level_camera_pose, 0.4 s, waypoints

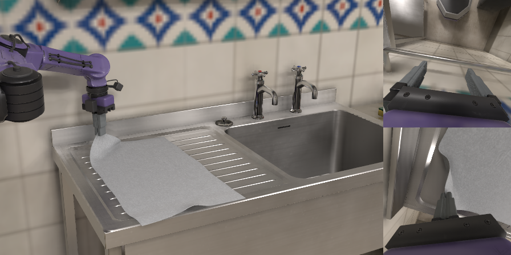R -295 604 1616, 1 100 -2, 87 -2 -49, 2. L -790 332 1419, 0 100 0, -90 0 -43, 94. Camera 683, 0 34 94, 100 0 0
R426651654501600498587498451002 L303583605500600500410500457094

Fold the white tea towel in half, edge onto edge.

R419660657504600497582495444004
